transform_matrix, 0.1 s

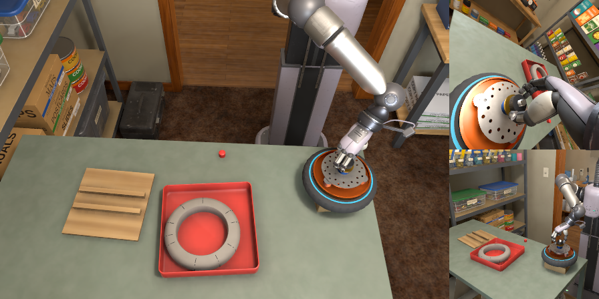R 569 -5 166, 0 0 -100, 67 -75 0, 38, tips 12 14 104, 21 65 105, 5 64 105, -8 34 50. Base. Camera 1128 -301 984, -58 -3 -81, -5 100 0
matrix: 0.747 0.665 0.001 0.569 0.665 -0.747 -0.003 -0.005 -0.002 0.003 -1.000 0.166; gripper: 0.038; thumb: 0.012 0.014 0.104; index: 0.021 0.065 0.105; middle: 0.005 0.064 0.105; ring: -0.008 0.034 0.050
base: 0.000 0.000 0.000

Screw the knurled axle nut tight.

matrix: 0.179 0.984 0.001 0.567 0.984 -0.179 -0.001 -0.005 -0.001 0.002 -1.000 0.166; gripper: 0.040; thumb: 0.012 0.013 0.104; index: 0.020 0.065 0.105; ring: -0.008 0.034 0.055
